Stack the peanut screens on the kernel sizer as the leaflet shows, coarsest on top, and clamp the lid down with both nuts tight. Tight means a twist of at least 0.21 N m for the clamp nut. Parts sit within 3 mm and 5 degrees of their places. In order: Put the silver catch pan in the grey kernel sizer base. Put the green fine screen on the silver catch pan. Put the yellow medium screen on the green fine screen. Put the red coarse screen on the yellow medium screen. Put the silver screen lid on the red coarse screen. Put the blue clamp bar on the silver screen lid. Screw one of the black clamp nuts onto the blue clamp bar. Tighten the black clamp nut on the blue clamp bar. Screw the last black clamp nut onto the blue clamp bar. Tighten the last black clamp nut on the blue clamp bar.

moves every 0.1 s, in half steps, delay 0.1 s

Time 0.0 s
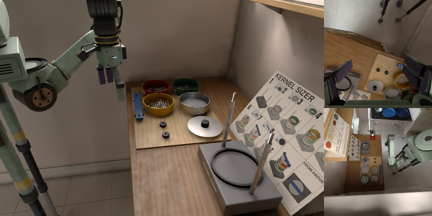C533 R461580399500600500451500587120e442553480

hold
B501498500
B505492500
B511484500
B516476500
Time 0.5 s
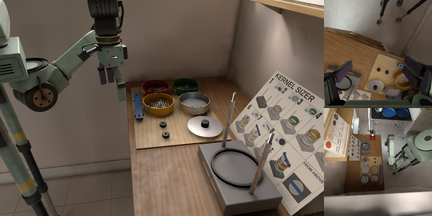C533 R464579398500600500451500587120e445553479

B520469500
B523465500
B525462500
B526461500
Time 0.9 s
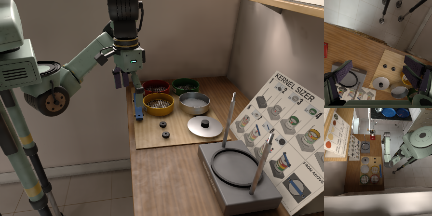C533 R480580390500600500451500587120e460553471

B525462500
B524465500
B520469500
B516475500
